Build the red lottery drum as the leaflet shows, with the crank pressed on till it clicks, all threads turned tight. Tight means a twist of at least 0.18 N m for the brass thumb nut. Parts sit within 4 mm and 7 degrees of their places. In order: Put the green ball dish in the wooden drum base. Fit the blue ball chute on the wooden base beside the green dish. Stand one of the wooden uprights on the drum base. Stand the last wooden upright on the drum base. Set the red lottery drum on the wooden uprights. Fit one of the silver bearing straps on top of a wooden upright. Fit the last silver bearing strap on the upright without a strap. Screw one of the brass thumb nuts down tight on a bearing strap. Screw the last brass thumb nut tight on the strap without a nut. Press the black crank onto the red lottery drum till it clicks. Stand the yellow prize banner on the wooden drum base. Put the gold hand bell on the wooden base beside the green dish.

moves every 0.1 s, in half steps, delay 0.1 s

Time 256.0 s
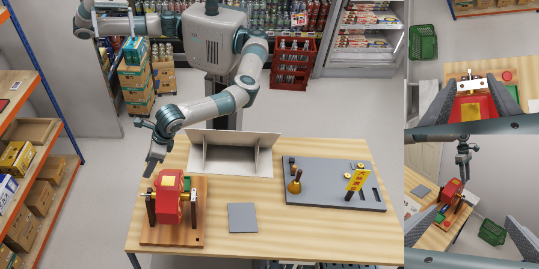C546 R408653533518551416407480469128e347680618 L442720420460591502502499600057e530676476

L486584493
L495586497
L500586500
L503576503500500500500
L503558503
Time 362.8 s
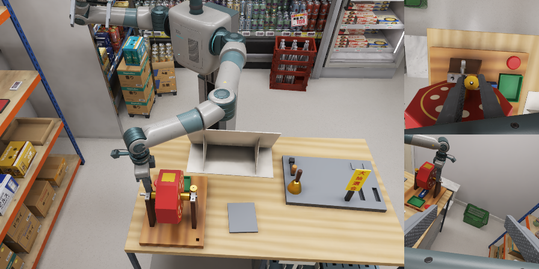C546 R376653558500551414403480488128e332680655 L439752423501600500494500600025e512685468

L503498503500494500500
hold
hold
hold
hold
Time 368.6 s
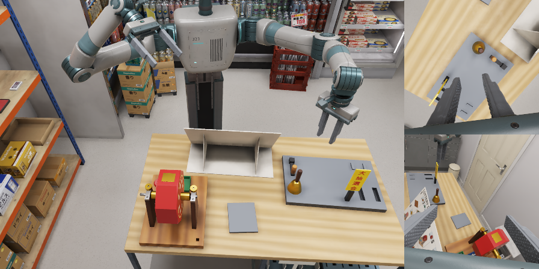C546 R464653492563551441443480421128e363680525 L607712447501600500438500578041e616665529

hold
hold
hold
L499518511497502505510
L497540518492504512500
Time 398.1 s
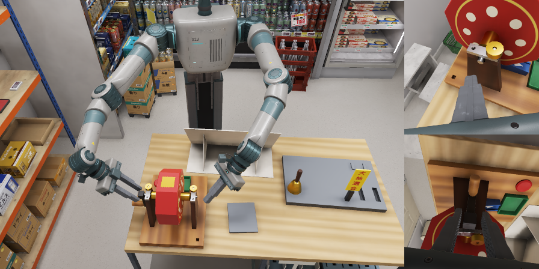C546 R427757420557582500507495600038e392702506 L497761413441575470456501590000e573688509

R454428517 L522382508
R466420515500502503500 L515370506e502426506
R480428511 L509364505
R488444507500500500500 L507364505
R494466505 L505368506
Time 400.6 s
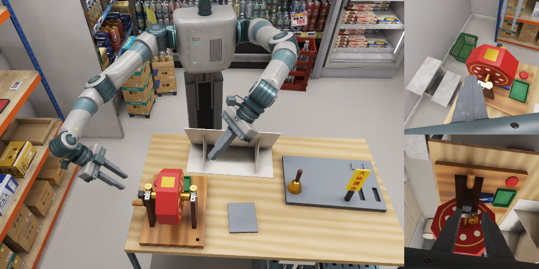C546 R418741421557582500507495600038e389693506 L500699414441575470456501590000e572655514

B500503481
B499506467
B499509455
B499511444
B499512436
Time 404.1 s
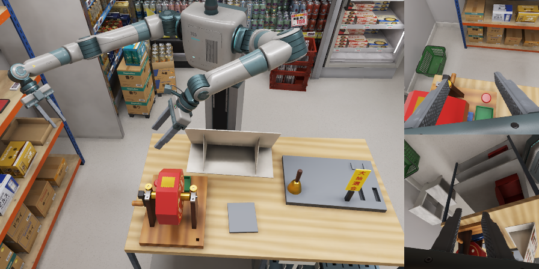C546 R330740503547582467563495577038e356693589 L452709448437576488478497597086e573638488

L641520498505474496500e624558512
L642520500505474496500e619562519
L641520501503474495500e614554528
L642518502503474495500e608558533
L640518504505474493500e604558539
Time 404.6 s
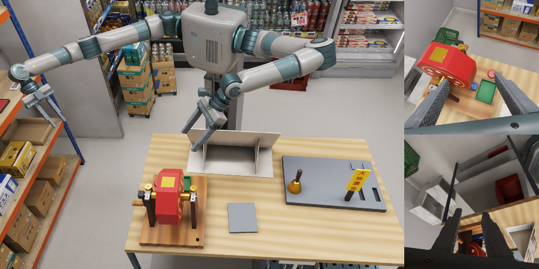C546 R330741503547582467563494577038e356693589 L482714447442578478459495591086e601650492

L640518504505472493500
L640516504505472493500
L642516505505472493500
L642518505508472494500e587568555
L642516505505472493500
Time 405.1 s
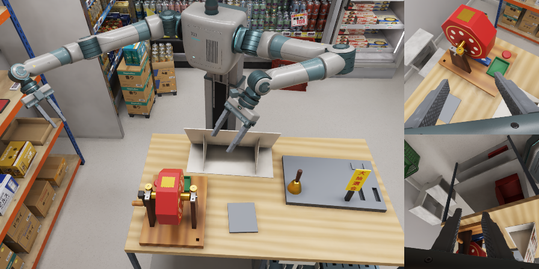C546 R331740503547582467563495577038e356693589 L513718447451581469441495581086e625663503

L643518504505472493500
L642518502505474493500
L642520502505474493500
L639518499505474493500
L634518499505474493500
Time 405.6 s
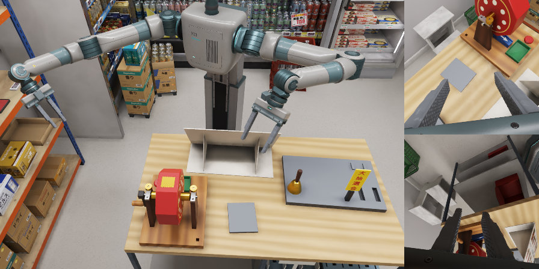C546 R331740503547582467563495577038e356693588 L547722448462585463424495565086e644683520

L627518497503476495500
L611516497503480495500
L601516497502482496500
L594514495502484496500e515544534
L593514496502484496500
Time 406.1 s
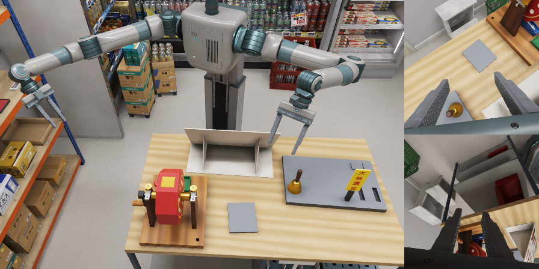C546 R331740503547582467563495577038e356693588 L570726447470586460415495553086e650693529

L591514495500484497500
L591516495500484497500
L590516493500484497500
L590514493500484497500
L590516493500484497500
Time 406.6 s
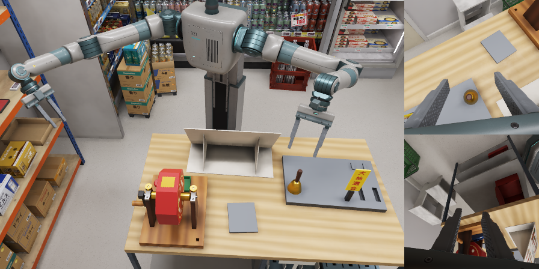C546 R331740503547582467563495577038e356692588 L590730445476587457410496543086e653702538

L590516493500484497500e506524523
L590516490500486497500e504522517
L590516490500486497500e503522516
L589516489500486497500e503516516
L590516490500484497500e503514516
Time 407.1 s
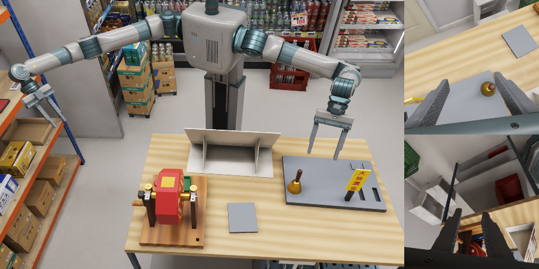C546 R331740503547582467563495577038e356693588 L610734443482588455406497533086e655708544

L589516492500484497500e503514516
L590516490500486497500
L589516489499486498500
L590518490499486498500
L590518490499484498500e501506507
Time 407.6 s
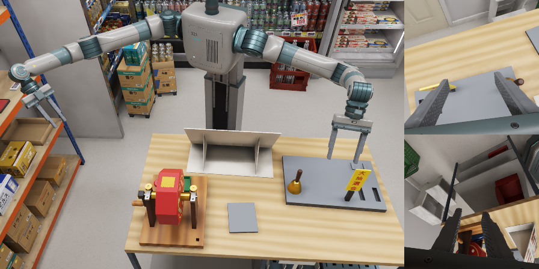C546 R331740503547582467564495577038e356693588 L629738440488588454403498522086e655711547

L588516490500484497500e500504503
L575512493500488497500e499502498
L559510496500490497500e500496497
L537504498e500498500
hold
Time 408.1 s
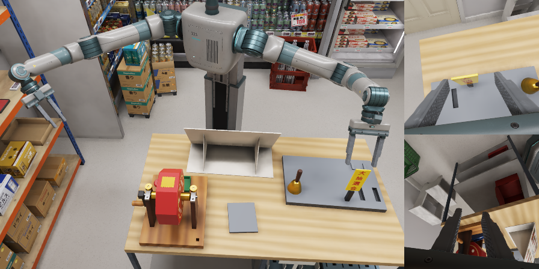C546 R331740503547582467564495577038e356692588 L647742437493588453401499513086e656712549

hold
hold
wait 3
L495496504
L493496504
L493496504
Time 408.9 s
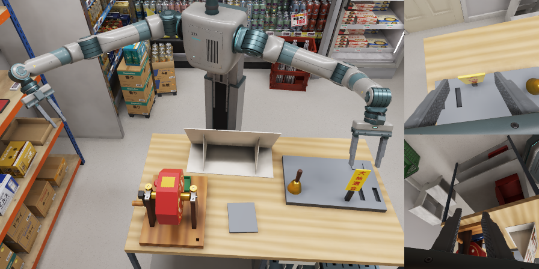C546 R331740503547582467564495577038e356692588 L649742437494588453401500511086e656712549

hold
L497496503
hold
hold
L500512497
L501526492
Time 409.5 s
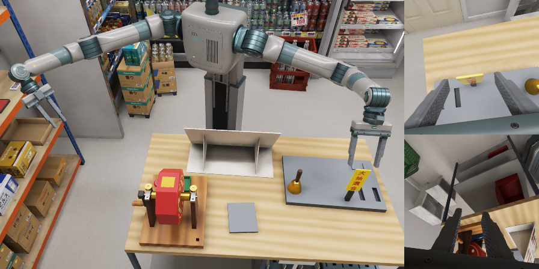C546 R331740503547582467564495577038e356692588 L648742437494588453401500511086e656712549

L500542484
L500550482e497500490
L500548482e495502488
L500542484e497500490
L500534490e498498491
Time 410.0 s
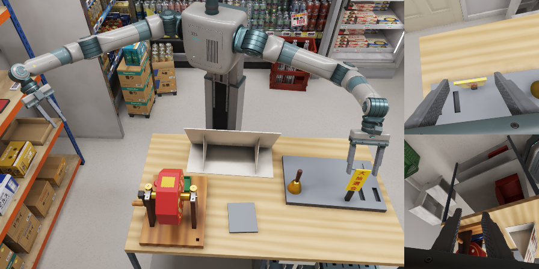C546 R331740503547582467564495577038e356692588 L648752433494588454401500511086e655712548

L498528494e498500494
R501498504 L499516498
hold
hold
hold
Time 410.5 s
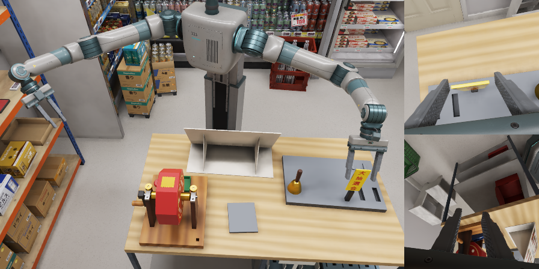C546 R331740503547582467564495577038e356692588 L648757431494588453401500511086e655712547

L500496503500500500466
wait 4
L500496503500500500494
hold
hold
L497476503
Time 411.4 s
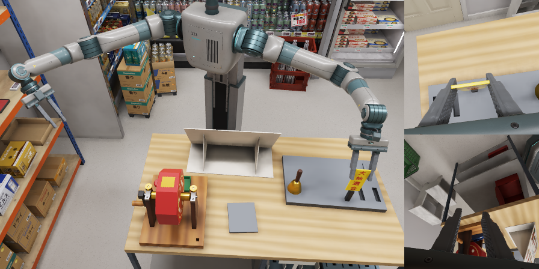C546 R331740503547582467564495577038e356692588 L648757431494588454401499511055e655712547

L494454502
L483440498
L468442495
L436456485500498500500e493476469
L407472475e490470459
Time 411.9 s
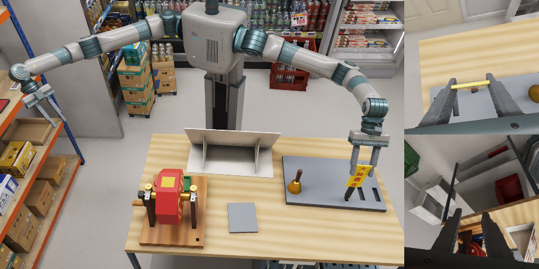C546 R331740503547582467564495577038e356692588 L645748431494588453401500511055e655709545

L384482469e485462447
L373486465e483446442
L367486464498500501500e480430438
L366488466498498501500
L364488467
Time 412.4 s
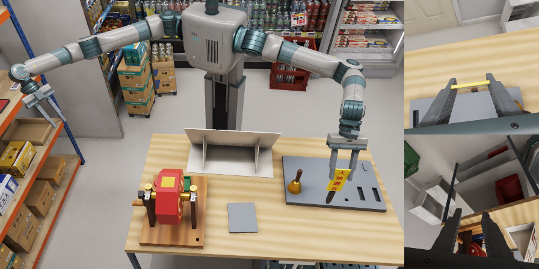C546 R331740503547582467564495577038e356693588 L620745423495588453400500510055e652700535

L364490467
L364490467
L366492466
L364494467498500501500
L364494467
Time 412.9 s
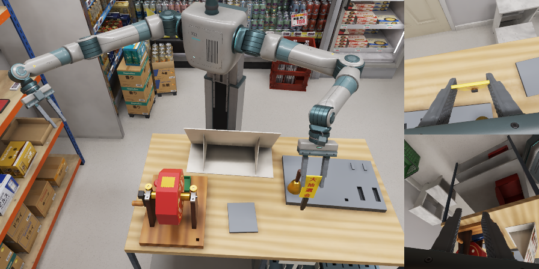C546 R331740503547582467564495577038e356693588 L588743414496588453400500509055e640682515

L365494468
L365494468
L365498468500500500500
L365498468500498500500
L365498468
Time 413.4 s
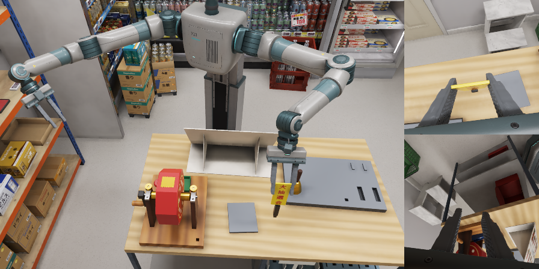C546 R331740503547582467564495577038e356693589 L559743406496588453400500508055e621672498

L365498468
L365498468e379476434
L365498468e372478439
L365496468
L367496467
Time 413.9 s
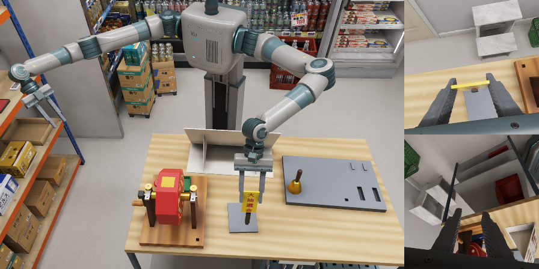C546 R331740503547582467564495577038e356693589 L532743399496588453400500508055e602667487

L367498467498498501500
L367498467
L367498470
L368498469
L381498471
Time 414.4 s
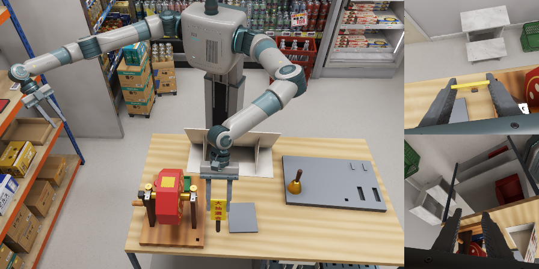C546 R330741503547582467564495577038e356693589 L500743391497588453400500507055e567668477

L397502476
L429510483
L460520492
L485518497
hold
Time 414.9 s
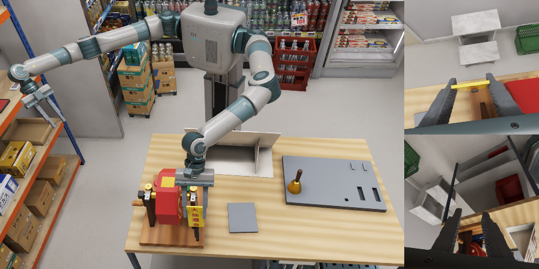C546 R330741503547582467564495577038e356693589 L485746387497588453400500507055e551671475

hold
hold
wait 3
L504498502
L505498503
hold
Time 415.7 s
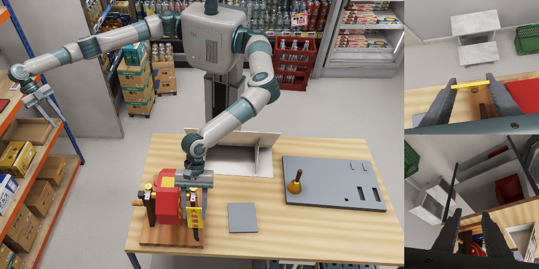C546 R330741503547582467563495577038e356693589 L485747387496588453400500507055e550672475

hold
L504498502500498500500
hold
hold
L504500505
L505502509e489500499
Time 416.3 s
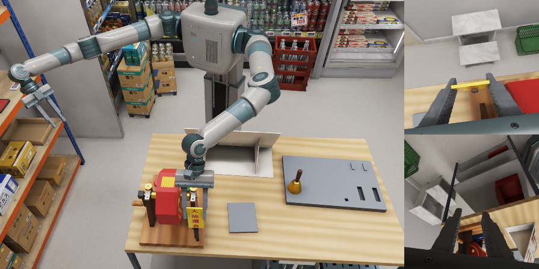C546 R330741503547582467563495577038e356693589 L485747387497588453400500506055e551672475

L506504508
L505506506
L503508503
L501510502
L501510502
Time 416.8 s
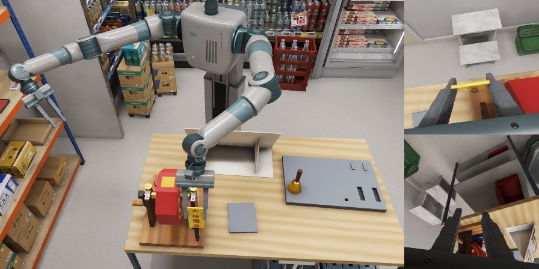C546 R330740503547582467563495577038e356693589 L486749388497588453400500506055e551672475

L503510503
L503510503
L503510503
L503510503
L503510503
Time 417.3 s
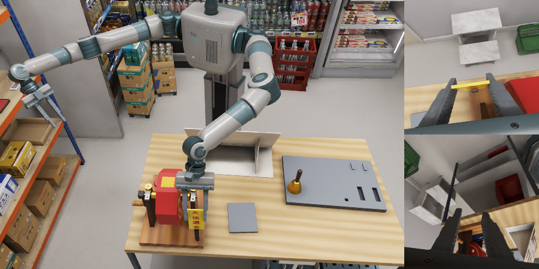C546 R330741503547582467563495577038e356693589 L485751387497588453400500506055e551673475

L503510503
L503512503
L503510503
L503510503
L503508503
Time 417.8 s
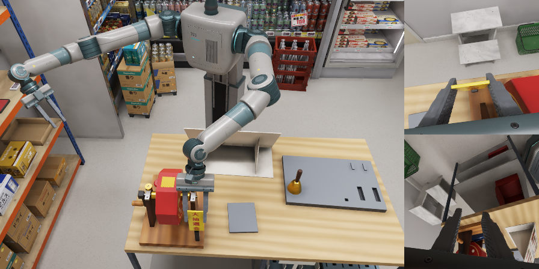C546 R330741503547582467563495577038e356693589 L485754388497588453400500506055e551675475

L503508503
hold
L503502503
hold
hold
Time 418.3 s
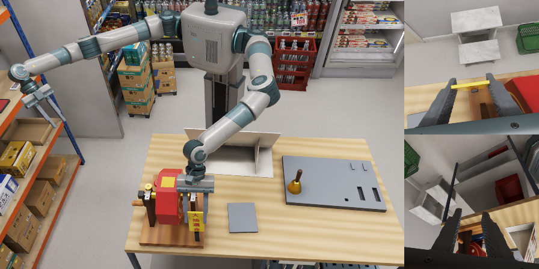C546 R330740503547582467563495577038e356693589 L485756388497588453400500506055e550676475

L503502500502500499515
hold
hold
L503496503
hold
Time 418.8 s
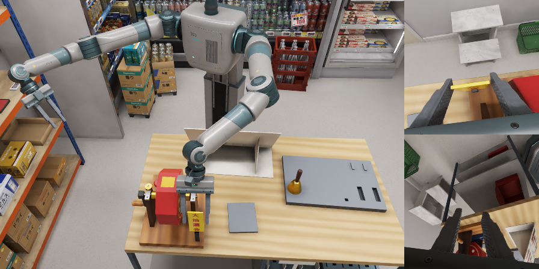C546 R330741503547582467563495577038e356693589 L485756387497588453400500506070e550676475

hold
L503498503
hold
hold
hold
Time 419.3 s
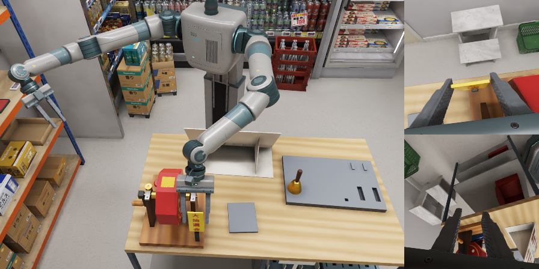C546 R330740503547582467563495577038e356693589 L485756388497588453400500506070e550676475

L503476510
L504450517
L504414530
L509394539
L522390549498500501500
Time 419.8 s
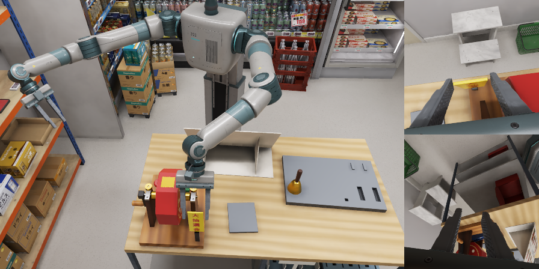C546 R330741503547582467563495577038e356693589 L486749390497588453400500506070e552672475

L541404557498502501500
L572436565497504500500e596450519
L597468571497506500500e620466523
L615492574497506500500e634484527
L622504576496506501500e642498534
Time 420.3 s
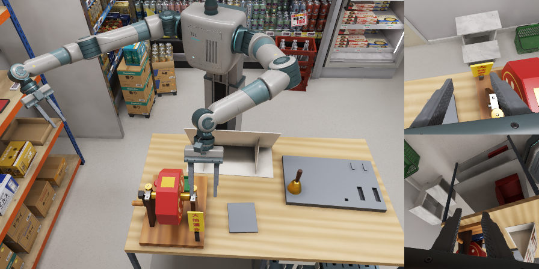C546 R330741503547582467563494577038e356693589 L495732402496587451400500508070e571658479

L622506576496508501500
L622506576497508500479
L622504576497508500500
L622504576497508500500e633532561
L622502576498510501500e634550568
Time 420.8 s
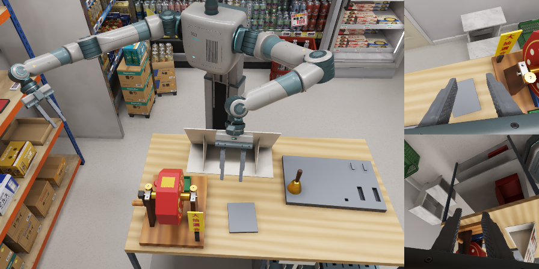C546 R331740503547582467563494577038e356693589 L521732418493585448401500514049e602660489

L621500574498510501500e633566577
L622500573498510501500
L622504573497508500500
L621508571496508498500
L617516570494506499500
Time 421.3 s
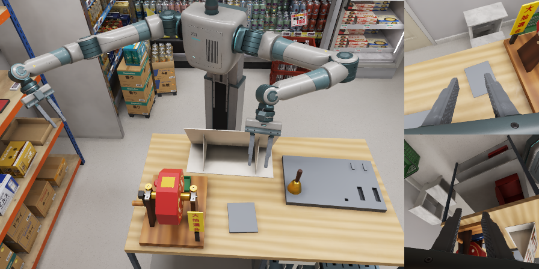C546 R331740503547582467563495577038e356693589 L547732433488584447402499521049e632674507

L606522560494506499500
L594528552496504501500
L582532544494502499500
L577536540493500501500e542574589
L572540537493498501500e536576587
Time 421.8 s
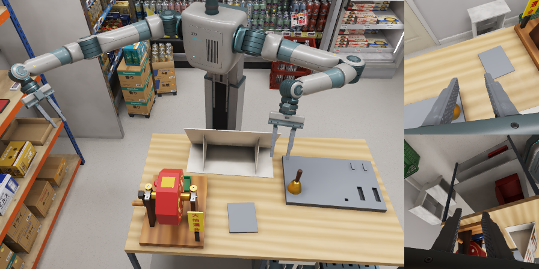C546 R331740503547582467563495577038e356693588 L569737445485581443403500525049e650693530

L572544534491498502500e532570593
L568548532491498502500e525562591
L569552531491498502500e521558594
L567552531491496502500e515556594
L565552529491496502500e511552592
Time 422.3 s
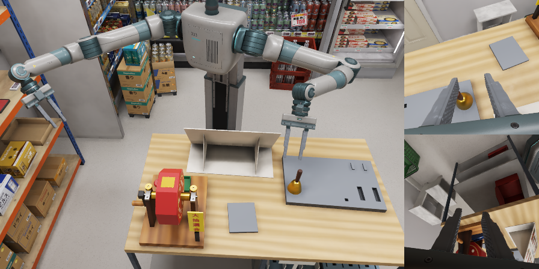C546 R331740503547582467563495577038e356693588 L585747452485577438403500524049e657709551

L556544527491496502500
L545536520493498501500
L527522514
L514510507
hold
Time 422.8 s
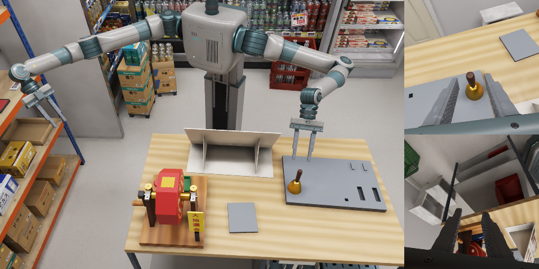C546 R331740503547582467564495577038e356693588 L596757457485574434402500522049e659717568

hold
hold
hold
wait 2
L497496503
hold
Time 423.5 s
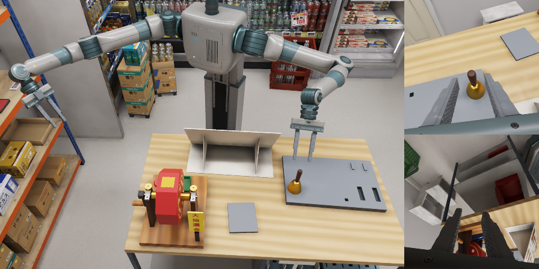C546 R331740503547582467564495577038e356693588 L596757457485574434402500522049e659717568

hold
hold
hold
L499518493
L498538481
L493562467500502500500e495504468
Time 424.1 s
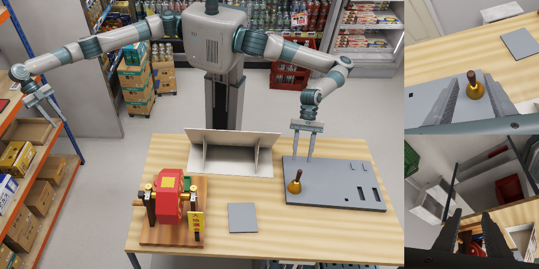C546 R331740503547582467564495577038e356693588 L596759456485574434402500522049e659717568

L493572459e493504459
L494570461e491504458
L495560468498502501500
L495546475
L496536483
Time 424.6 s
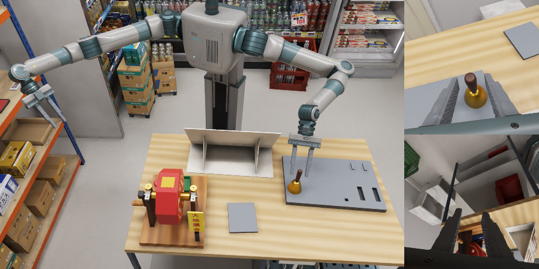C546 R331741503547582467564495577038e356693588 L594773448484573434403500523049e657718561

L498522491500500500500
hold
hold
hold
L500498503500500500460
L500498503500500500460
